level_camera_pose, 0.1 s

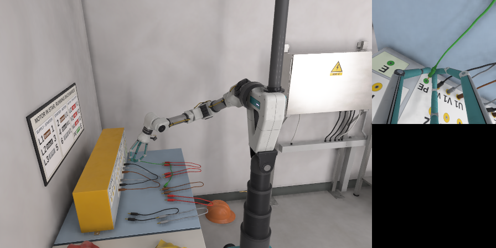R -348 767 1383, -47 88 -6, 13 0 -99, 8, tips 0 -15 199, 6 5 198, -6 5 198. Base. Camera 1675, -1 36 93, 100 3 0
R413692596453588494513500401008t500500500i500500500m500500500 B500500500

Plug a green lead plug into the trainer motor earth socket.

R412692596454589494512500401000t500516495i496488497m504489497
